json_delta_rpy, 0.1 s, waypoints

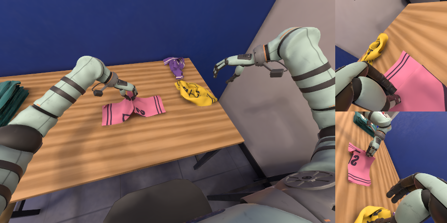R 463 -342 1051, 13 16 -98, 63 75 21, 40, tips 12 13 104, 18 66 105, 3 66 105. L 569 35 907, 0 0 -100, -3 100 0, 0, tips 12 -35 103, 14 -48 105, 3 -47 104. Base. Head -15 45. Camera 148 -23 1339, 57 -18 -80, -26 -97 4

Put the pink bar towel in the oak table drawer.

{"right": {"position": {"x": 0.1, "y": -0.1, "z": 0.0}, "thumb": {"thumb_x": 0.1, "thumb_y": -0.2, "thumb_z": 0.0}, "index": {"index_x": 0.0, "index_y": 0.1, "index_z": 0.0}}, "left": {"position": {"x": 0.4, "y": 0.2, "z": 16.4}, "rotation": {"roll": -0.1, "pitch": 0.1, "yaw": 0.1}, "thumb": {"thumb_x": 4.1, "thumb_y": -20.8, "thumb_z": -10.2}, "index": {"index_x": 2.4, "index_y": 15.7, "index_z": -6.7}, "middle": {"middle_x": 0.2, "middle_y": 6.5, "middle_z": -3.0}}, "base": {"forward": -0.1, "left": -0.1, "turn_left": 0.0}, "head": {"pan": 0.1, "tilt": 0.0}}
